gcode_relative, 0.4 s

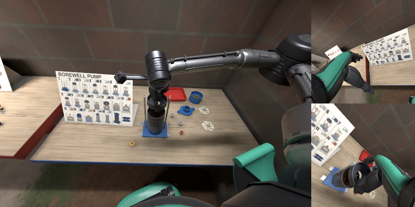R 431 -156 993, -5 -11 -99, 94 -35 -1, 83, tips 15 -1 125, 24 96 126, 6 97 125, -10 41 60, -21 40 54. L 426 247 1210, 0 0 -100, -100 0 0, 96, tips 15 12 123, 21 -106 124, 4 -106 125, -13 -107 122, -28 -104 102. Base. Head -20 40. Camera 129 -29 1308, 64 -26 -72, -34 -94 4

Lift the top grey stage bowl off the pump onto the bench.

T1 G91 G1 X26.0 Y-12.6 Z86.8 A0.1 B-0.2 C11.8 S67.8
T1 M100 (ring) 0.1 1.0 -1.7
T1 M100 (little) -0.3 1.5 -2.8
